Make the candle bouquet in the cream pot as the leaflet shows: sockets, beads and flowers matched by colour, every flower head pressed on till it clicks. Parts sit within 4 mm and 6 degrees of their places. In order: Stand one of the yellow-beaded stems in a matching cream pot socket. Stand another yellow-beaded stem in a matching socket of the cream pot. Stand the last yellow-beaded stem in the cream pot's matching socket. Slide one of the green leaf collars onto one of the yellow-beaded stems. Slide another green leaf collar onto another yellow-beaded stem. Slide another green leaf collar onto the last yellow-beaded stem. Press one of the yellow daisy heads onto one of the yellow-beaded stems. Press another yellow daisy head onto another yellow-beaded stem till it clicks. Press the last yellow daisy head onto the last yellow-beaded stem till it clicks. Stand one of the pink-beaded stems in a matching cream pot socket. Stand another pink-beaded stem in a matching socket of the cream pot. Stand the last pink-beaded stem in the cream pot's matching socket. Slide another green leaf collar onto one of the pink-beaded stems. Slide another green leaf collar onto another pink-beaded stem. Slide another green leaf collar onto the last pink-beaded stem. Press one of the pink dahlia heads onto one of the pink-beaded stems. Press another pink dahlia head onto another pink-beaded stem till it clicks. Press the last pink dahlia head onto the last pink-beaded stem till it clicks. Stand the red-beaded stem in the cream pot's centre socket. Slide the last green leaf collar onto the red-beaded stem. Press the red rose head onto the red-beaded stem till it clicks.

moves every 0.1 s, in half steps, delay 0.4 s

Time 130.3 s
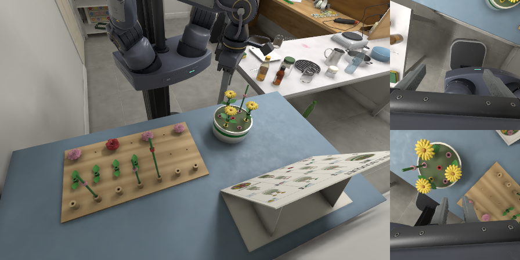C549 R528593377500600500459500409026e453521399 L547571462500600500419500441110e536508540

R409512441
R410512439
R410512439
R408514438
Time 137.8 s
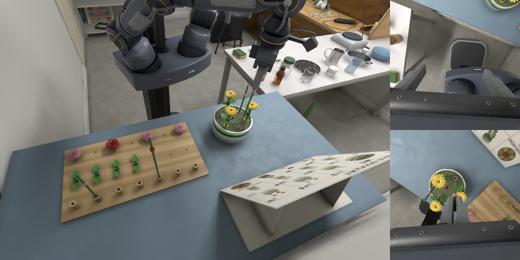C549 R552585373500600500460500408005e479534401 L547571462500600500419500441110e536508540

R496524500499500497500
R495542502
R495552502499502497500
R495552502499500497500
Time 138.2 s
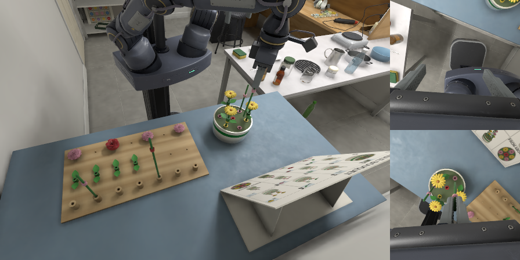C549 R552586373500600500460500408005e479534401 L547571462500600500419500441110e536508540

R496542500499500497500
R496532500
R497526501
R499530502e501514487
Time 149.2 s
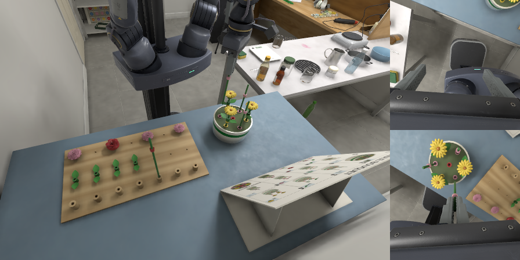C549 R533585388500600500452500412005e456519404 L547571462500600500419500441110e536508540

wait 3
R497510501
R497526501e500508489
R498544499e503512486
R500552500e506514485
R498552499
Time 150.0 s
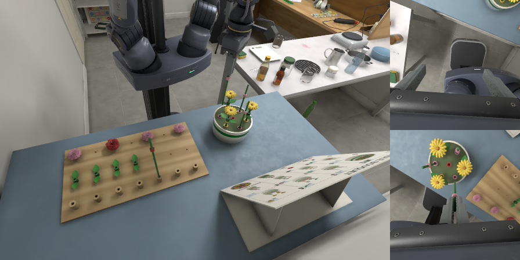C549 R533585388500600501452500412005e456519403 L547571462500600500419500441110e536508540

R498544499
R497534501
R497526501
R497530501
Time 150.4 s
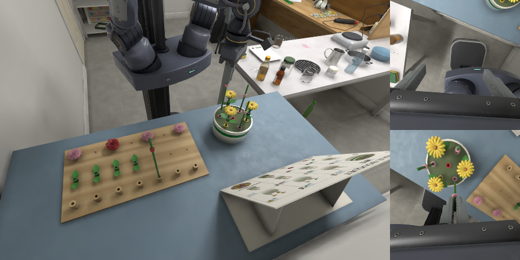C549 R533594388500600501452500412005e457521401 L547571462500600500419500441110e536508540

R497536501
R499534502
R499528502
R497516501
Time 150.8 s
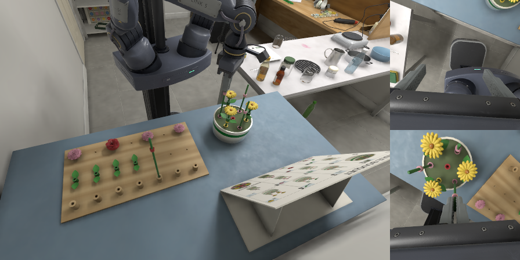C549 R533602388500600500452500412005e458523399 L547571462500600500419500441110e536508540

hold
hold
hold
R497500501500500500521
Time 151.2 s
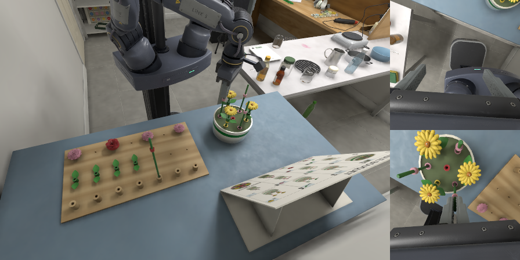C549 R533609388500600501452500412005e460524398 L547571462500600500419500441110e536508540

hold
hold
hold
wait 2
R499490502
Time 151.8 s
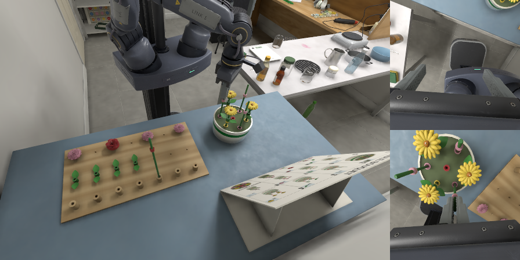C549 R533610388500600501452501412005e460525398 L547571462500600500419500441110e536508540

R499478502
R499462502
R497448501500502500500
R494434498500506500500
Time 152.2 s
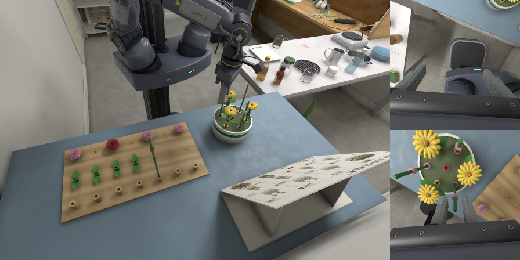C549 R533610388500600501452500412026e460525398 L547571462500600500419500441110e536508540

R488422493500512500500
R472430485498518499500
R452460475500522500500
R435498464500522500509
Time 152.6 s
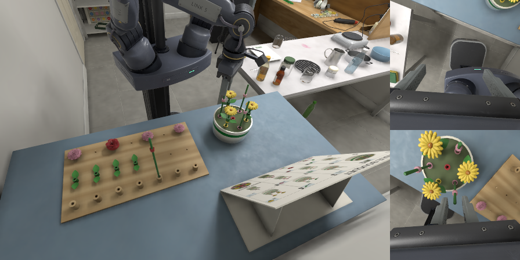C549 R533603388500600501451500413026e458522400 L547571462500600500419500441110e536508540

R422530452500520500500
R419548453500518500500
R419556453500518500500e453502488
R419558453500518500500e456506487
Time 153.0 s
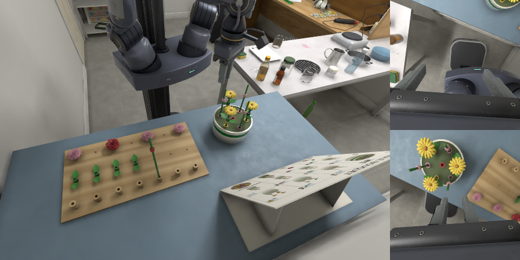C549 R527590385500600500441500419026e452518403 L547571462500600500419500441110e536508540

R418558453500518500500
R418556453499516502500
R418556453499516502500
R418558453500518500500
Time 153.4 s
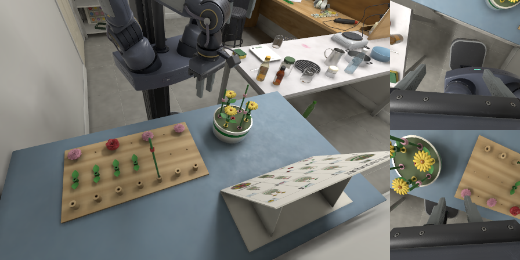C549 R511599374500600500430500428035e441517401 L547571462500600500419500441110e536508540

R419556453500518500500
R421556454498516499500
R419558453498518499500
R419558453500518500500
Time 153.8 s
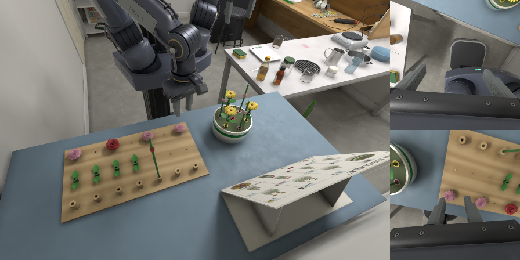C549 R494612364500600500422500438035e433518399 L547571462500600500419500441110e536508540

R419558453500516500500
R423556455500516500500
R423554455498516499500e475532471
R437544464497514501500e477528476
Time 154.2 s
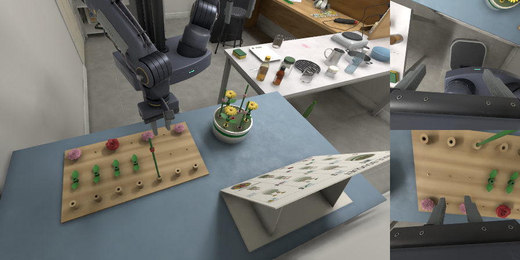C549 R477624353500600500414500449035e428521396 L547571462500600500419500441110e536508540

R456530476499510502500
R477514487
R491504496500502500500
hold
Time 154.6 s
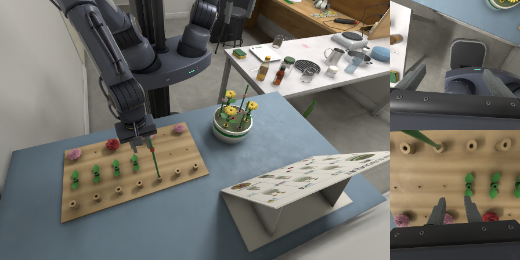C549 R460637343501600500409501459035e423527390 L547571462500600500419500441110e536508540

hold
hold
hold
hold
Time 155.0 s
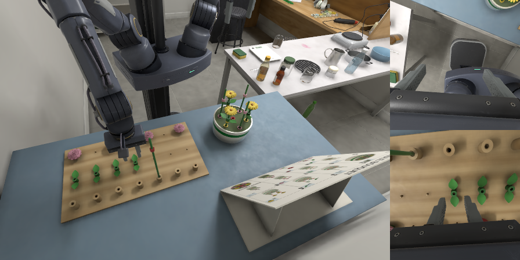C549 R454641339500600500407500464035e421530387 L547571462500600500419500441110e536508540

R503498503
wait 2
R499498502
hold
R499500502
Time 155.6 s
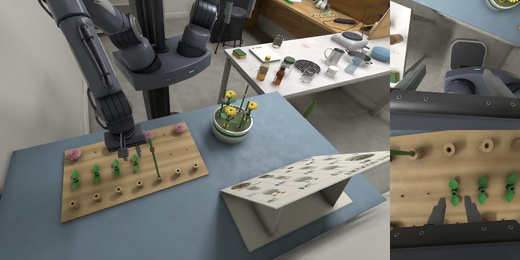C549 R454641339500600500407500464035e421530387 L547571462500600500419500441110e536508540

R499510502
R500522504
R501536503
R501546503
R499540502
R499528502498500499465
